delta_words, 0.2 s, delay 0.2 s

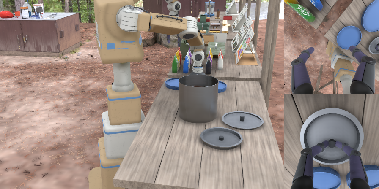R 294 698 1760, -1 100 0, -91 0 41, 15, tips 0 -15 145, 0 17 146. L 194 469 2141, 0 100 0, 51 0 -86, 99, tips 0 58 146, 0 -57 147. Base. Camera 722, -1 36 93, 100 3 0

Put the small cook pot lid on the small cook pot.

R up 3 close 15t500512495i500481492 L right 0 open 1t500500500i500500500 B500500500
